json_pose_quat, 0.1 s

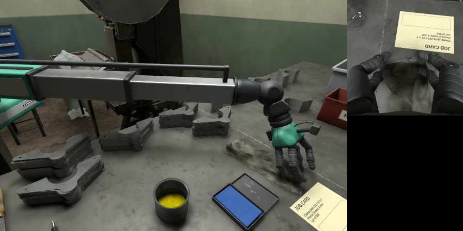R 1207 -92 787, 44 -40 -81, -66 -75 2, 53, tips 18 -35 147, 18 34 147, -18 34 147, -18 -40 146. Camera 899 -538 1220, -12 85 -52, 99 14 -1
{"arm": {"position": [1.207, -0.092, 0.787], "rotation": [0.115, 0.892, -0.331, 0.287], "gripper": 0.053, "thumb": [0.018, -0.035, 0.147], "index": [0.018, 0.034, 0.147], "middle": [-0.018, 0.034, 0.147], "ring": [-0.018, -0.040, 0.146]}}

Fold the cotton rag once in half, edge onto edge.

{"arm": {"position": [1.205, -0.094, 0.787], "rotation": [0.116, 0.891, -0.330, 0.288], "gripper": 0.078, "thumb": [0.018, -0.047, 0.146], "index": [0.018, 0.047, 0.147], "middle": [-0.018, 0.049, 0.147], "ring": [-0.018, -0.067, 0.141]}}
